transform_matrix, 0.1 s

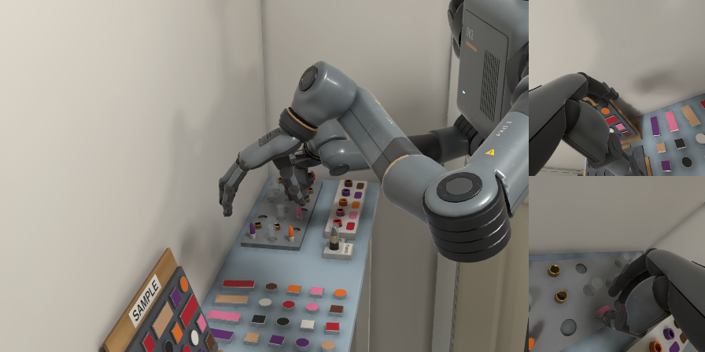R 416 -344 63, 0 0 -100, 41 -91 0, 20, tips 17 29 123, 25 65 124, 6 65 124, -13 40 67. L 513 75 274, 0 0 -100, -100 0 0, 96, tips 17 13 122, 29 -106 123, 6 -107 125, -18 -107 121. Base. Camera 552 1168 821, -4 -91 -42, -100 6 -4
right matrix: 0.914 0.406 -0.001 0.416 0.406 -0.914 0.004 -0.344 0.001 -0.005 -1.000 0.063; gripper: 0.020; thumb: 0.017 0.029 0.123; index: 0.025 0.065 0.124; middle: 0.006 0.065 0.124; ring: -0.013 0.040 0.067
left matrix: -0.001 -1.000 0.000 0.513 -1.000 0.001 0.000 0.075 0.000 0.000 -1.000 0.274; gripper: 0.096; thumb: 0.017 0.013 0.122; index: 0.029 -0.106 0.123; middle: 0.006 -0.107 0.125; ring: -0.018 -0.107 0.121
base: 0.000 0.000 0.000

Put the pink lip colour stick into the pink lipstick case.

right matrix: 0.914 0.406 -0.001 0.416 0.406 -0.914 0.004 -0.344 0.001 -0.004 -1.000 0.057; index: 0.025 0.066 0.124; middle: 0.006 0.066 0.124
left matrix: 0.000 -1.000 0.000 0.514 -1.000 0.000 0.000 0.075 0.000 0.000 -1.000 0.274
